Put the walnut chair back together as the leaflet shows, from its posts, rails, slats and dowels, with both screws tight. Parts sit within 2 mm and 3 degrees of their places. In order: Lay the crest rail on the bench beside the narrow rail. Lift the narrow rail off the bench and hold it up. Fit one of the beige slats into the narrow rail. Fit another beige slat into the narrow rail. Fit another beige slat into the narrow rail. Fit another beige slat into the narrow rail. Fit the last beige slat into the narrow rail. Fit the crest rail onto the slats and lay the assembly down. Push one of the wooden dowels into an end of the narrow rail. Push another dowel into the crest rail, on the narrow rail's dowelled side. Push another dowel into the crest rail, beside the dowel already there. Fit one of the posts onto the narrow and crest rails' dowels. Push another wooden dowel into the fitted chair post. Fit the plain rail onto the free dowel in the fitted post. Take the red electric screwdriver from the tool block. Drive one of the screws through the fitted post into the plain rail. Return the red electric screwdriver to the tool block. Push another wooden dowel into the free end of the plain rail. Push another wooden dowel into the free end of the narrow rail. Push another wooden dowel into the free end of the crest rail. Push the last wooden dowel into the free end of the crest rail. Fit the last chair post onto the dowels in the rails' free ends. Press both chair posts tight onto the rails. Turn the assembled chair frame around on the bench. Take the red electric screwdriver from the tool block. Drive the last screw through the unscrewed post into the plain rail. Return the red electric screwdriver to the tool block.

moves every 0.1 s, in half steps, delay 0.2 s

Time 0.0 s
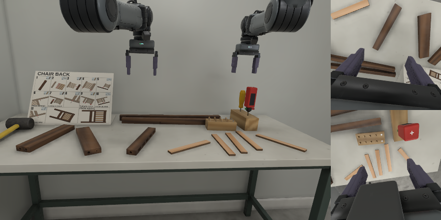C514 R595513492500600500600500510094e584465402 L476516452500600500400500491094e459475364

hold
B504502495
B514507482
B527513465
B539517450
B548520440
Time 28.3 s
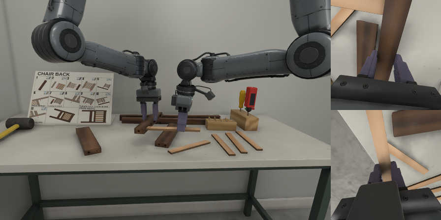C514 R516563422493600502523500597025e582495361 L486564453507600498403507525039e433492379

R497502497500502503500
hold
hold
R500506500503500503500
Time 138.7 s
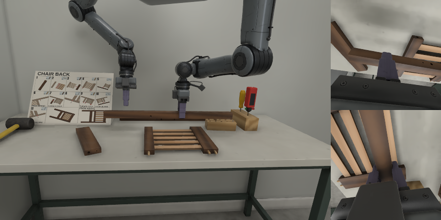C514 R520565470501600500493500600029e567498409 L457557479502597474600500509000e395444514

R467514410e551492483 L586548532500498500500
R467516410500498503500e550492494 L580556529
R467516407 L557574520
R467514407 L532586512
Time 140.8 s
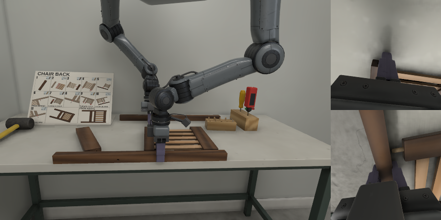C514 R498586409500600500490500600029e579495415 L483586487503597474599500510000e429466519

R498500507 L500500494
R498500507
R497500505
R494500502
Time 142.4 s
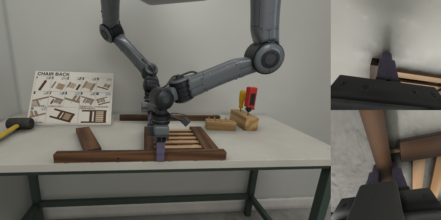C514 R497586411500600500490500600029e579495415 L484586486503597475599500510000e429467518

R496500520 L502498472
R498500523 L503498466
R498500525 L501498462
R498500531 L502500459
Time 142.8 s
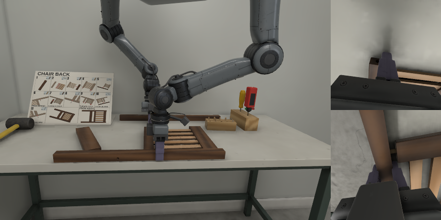C514 R497586412500600499489501599029e578496415 L484586485503597477599500511000e429467518

R497500534 L502500453
R497500534 L502498451
R497500537 L503498448
L503498448
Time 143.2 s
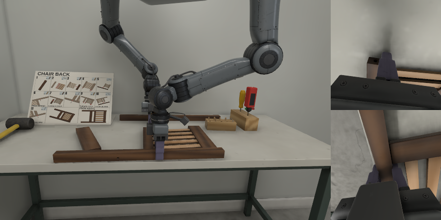C514 R497586413500600499488501599030e578496415 L484585484502598479599500511000e429468517

hold
hold
hold
R497500527 L500502469
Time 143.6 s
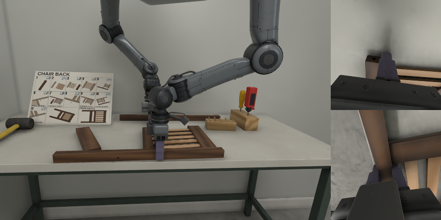C514 R497586413500600499487501599029e578496415 L484585483502598480599500511000e429468517

R497500518 L500504482
R498500510 L499506496
R498502501503506500515 L499500508
L499472511
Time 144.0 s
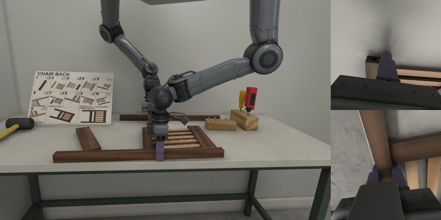C514 R497587413500600499487501599029e578496415 L484585483502597477599500510000e429468517

R499502498 L498438510
L497432505e479464521
L498444501
L500468500
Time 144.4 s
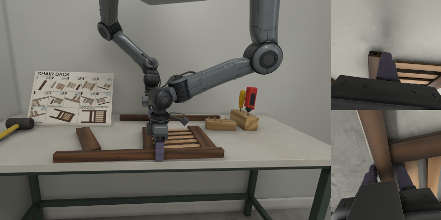C514 R496587413500600500489500599044e578496415 L484577485503597474599500510000e426464520

R500496500 L500490500
R500478500
R500458500
R500452500
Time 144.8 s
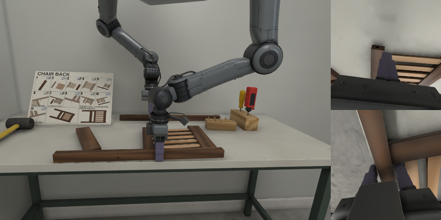C514 R496586413500600500490500599044e578496415 L484571485503597474599500510000e424460522

R500458500
R500476500 L500500500
hold
hold
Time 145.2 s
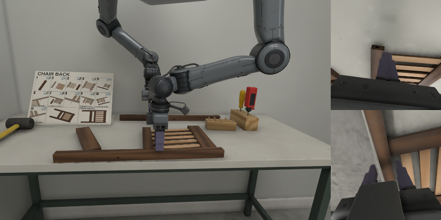C514 R496576413500600500490500600044e581496411 L484571485503597474599500510000e424460522

B500500499
B497500492
B493500480
B488500465
B483501452
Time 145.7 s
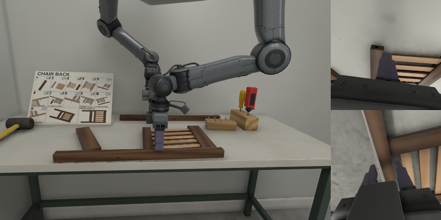C514 R496576413500600500492500600044e581496409 L485571485502597474600500509000e425460522

B479501442
B476502434
B475502430
B475502428
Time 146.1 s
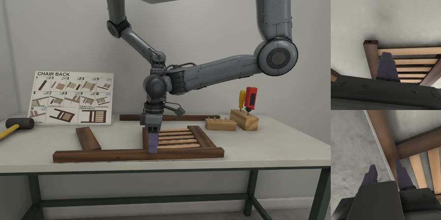C514 R491576406500600500507500600044e575496392 L491571479498597474600500493000e436460525

B476501430
B478501436
B481501444
B484501455
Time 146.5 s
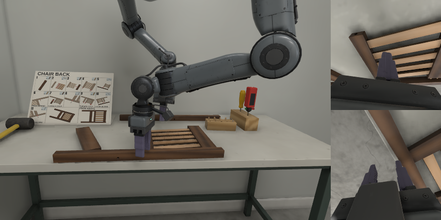C514 R482576399500600500528500596044e562496367 L499571470493597475596500472000e455460527

B488501468
R501500502 B494501482
hold
hold
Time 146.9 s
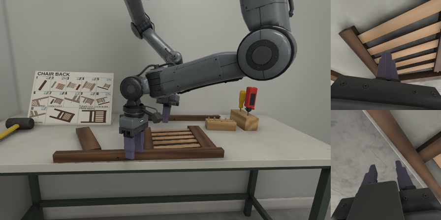C514 R477576395500600500540500592044e550496352 L501571464489597476592500460000e467460526

hold
hold
hold
hold
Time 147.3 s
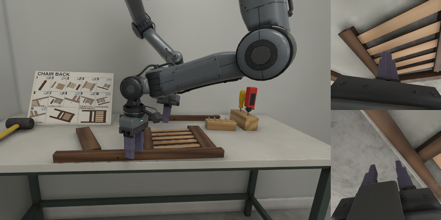C514 R477576396500600500540500591044e549496352 L502571465489597476592500460000e468460526

R522492505501506502460 L518500518500492500500
R548484509503516503460 L540500537500482500500
R578488514505528503460 L563500554500474500500
R591496517508538506500 L570500563500468500500
R598500519509542508500 L574500568500466500500
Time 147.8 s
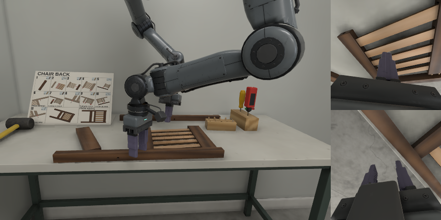C514 R482574397499600501546500589044e552494348 L506571469491597476594500466000e468459527

R599500520511542506468 L573500569500466500500
R599500520511542506500 L574500571500466500500
R600500522508544506500 L573502569502468499500e529496496
R599500520509544508500e529470460 L565524560502474499500e538506486
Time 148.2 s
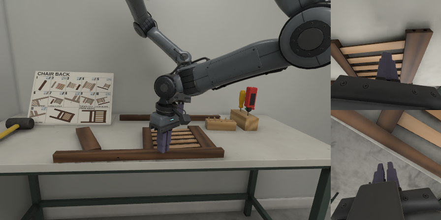C514 R503574401496600509570497571003e565488338 L522571483497597474600500490000e471458527

R599500520511544506500e530468464 L549550548500480500500
R604500519510544505500e522470468 L531564524500488500500
R599502517508542506500e516476473 L512564505
R592514518508538506500e513482481 L503542492
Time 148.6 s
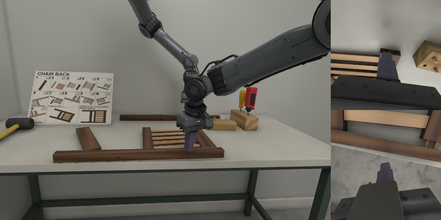C514 R525574406495598518590497543000e572481329 L536576496503597474599500511000e479460523

R582530516508532506500e508492493 L501518486
R553548513505520503500 L502504490
R525558510
R500542513
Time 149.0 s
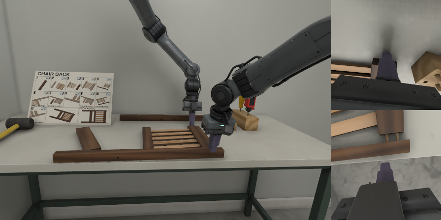C514 R545577409496597525599500516000e574477325 L538586495503597474599500513000e484465518

R496518517 L499500498
R497504518 L501500489
R499498520 L503498476
R495494528 L504498465
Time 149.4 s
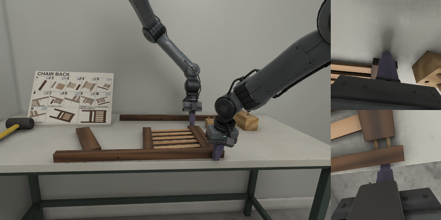C514 R548586412497597526599500513000e572480329 L538586495503597475599500513000e484465518

R494492536 L506496455
R495490544 L508496448
R496488551 L510496441
R494488555 L510498438
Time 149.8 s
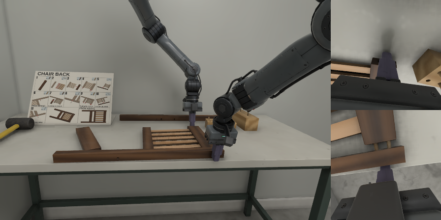C514 R548587412497598522599500513000e572481331 L538585494503598478599500514000e483465518

R491486560 L509498434
R489484576 L512496413
R487482593 L515494395
R489482591 L516494396
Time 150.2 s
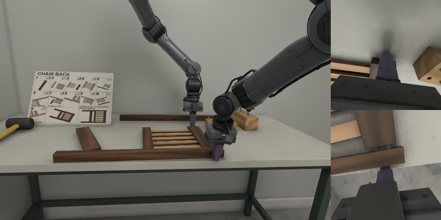C514 R548587413498598519599500513000e571482333 L538585492502598481599500514000e483465517

R498500501503500500510 L498500501497500500500
R498500501506500500505
L500504500
L500500494
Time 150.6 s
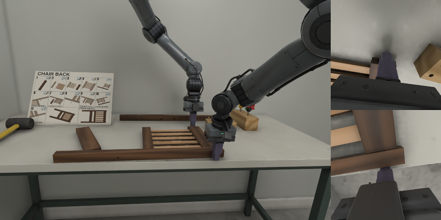C514 R548586413499599514599499513000e571483334 L538584491502599486599500515000e484466517

hold
hold
hold
R500498494511500504500 L500502506489504496500
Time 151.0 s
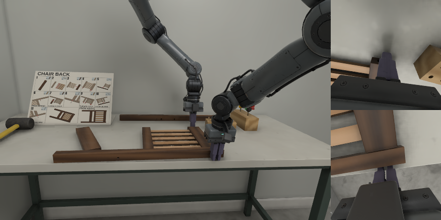C514 R548587413499599517599499513001e571483334 L538585492502599484599501515000e483466517

R494496487520500504500 L500502513482510492500
R460496481515502503500 L509490516494522481500
R422498483 L516474515512532471500
R403500486e474514494 L516466515521536466500
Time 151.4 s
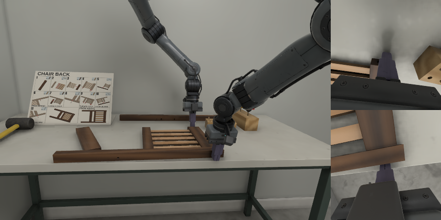C514 R548586412497597524599500513000e571481329 L538585493504597477599499512000e482466518

R403500488e473516502 L519464513521538463500
R406500486 L523462509523538462500
R403500486 L521462509523536462500
R400500485500498500500 L519462507524536464500
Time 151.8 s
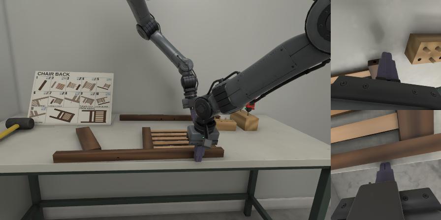C514 R529586409497596527599500512000e566483327 L542578496523596485595475484000e474460525

R402500487 L521462509524538464500
R405500487 L523468509528536465500
R403500486e460522524 L521476509532532467528e485494505
R405500484e458522528 L518482508535530467500
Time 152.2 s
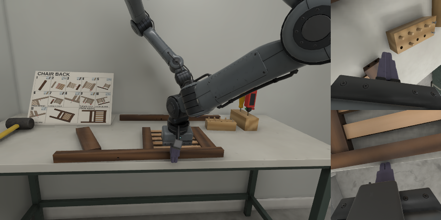C514 R507586406496596527599500513000e557488329 L547570497546589492576456452000e466456529

R405500487e451522529 L519486510538530467500
R403500486e445522528 L518492508541528470500
R410498488 L519492507542526472500
R429498488 L521492509543524471500
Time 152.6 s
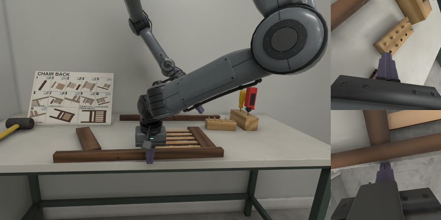C514 R486586403496596527599500513000e547493334 L551566500565576500550457425000e463456529

R449500493 L519494507542524469500
R473500497 L521494506542524469500e501542470
L518492506540522473500e500542469
R502500499 L512494505531518478500
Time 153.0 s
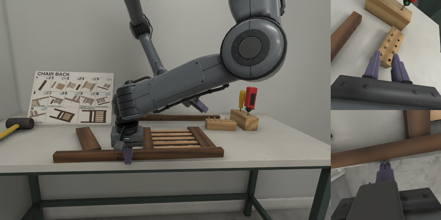C514 R470586400496596527599500513000e537496339 L555564501581558508526476407028e465462525

L510496502523514483500
L506498500513506491500
hold
hold
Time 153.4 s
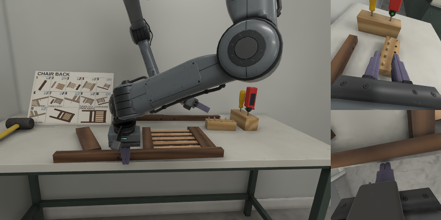C514 R469586400496596527599500513000e536496339 L558563502590542508510497401028e466469520

hold
L500518500500500500490
L502536499
L505540496
